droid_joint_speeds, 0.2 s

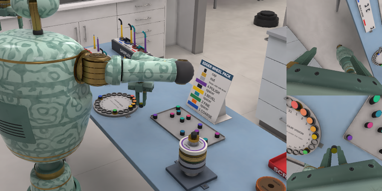R joints 85 59 -97 121 107 -96 82, 383 -256 84, 0 0 -100, 18 -98 0, 19. L joints 156 74 -134 95 153 -131 78, 394 483 336, 0 0 -100, 23 -97 0, 110. Torso joints 386. Base. Camera -941 -879 911, 80 37 -47, 42 -91 0

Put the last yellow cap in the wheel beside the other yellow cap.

[-0.02, -0.66, -0.10, -0.16, -0.09, 0.01, 0.99, 1.00, 0.00, 0.00, 0.00, 0.00, 0.00, 0.00, 0.00, 0.00, 0.000, 0.000, 0.000, 0.00]
